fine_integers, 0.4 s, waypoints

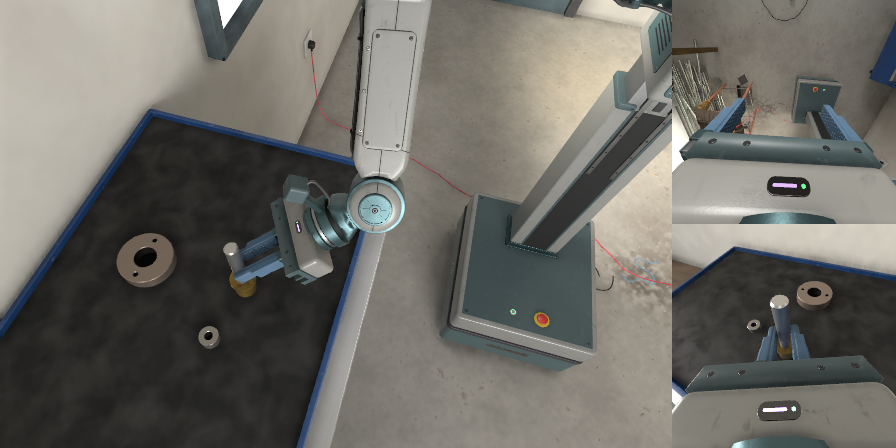R 592 -682 75, 44 -75 -50, -87 -50 0, 18. L 450 378 237, 0 0 -100, 0 -100 0, 110. Camera 817 -507 635, -50 -11 -86, -27 96 4
59236,-68177,7491,20435,-11800,11828,1815,45033,37835,23724,-31414,5,3,11000

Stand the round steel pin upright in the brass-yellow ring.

59252,-68217,7112,20443,-11800,11812,0,45074,37778,23730,-31410,8,-15,11000
